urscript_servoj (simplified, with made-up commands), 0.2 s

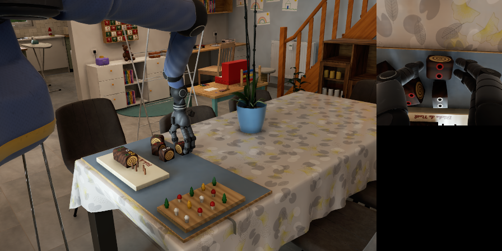R joints 83 13 -127 56 -54 14 -99, 939 -144 50, 0 0 -100, -51 -86 0, 73, tips 0 -48 177, 15 48 179, -15 48 178. Torso joints 893. Camera -398 -737 670, 87 36 -34, 37 -93 -4
servoj([1.4541, 0.2213, -2.2106, 0.9756, -0.9339, 0.2499, -1.7263])
rq_move(132)
set_thumb([0.000, -0.048, 0.177])
set_index([0.015, 0.048, 0.179])
set_middle([-0.015, 0.048, 0.178])
set_torso([0.893])

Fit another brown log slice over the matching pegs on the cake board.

servoj([1.4360, 0.2256, -2.1840, 0.9650, -0.9446, 0.2272, -1.7449])
rq_move(131)
set_torso([0.894])
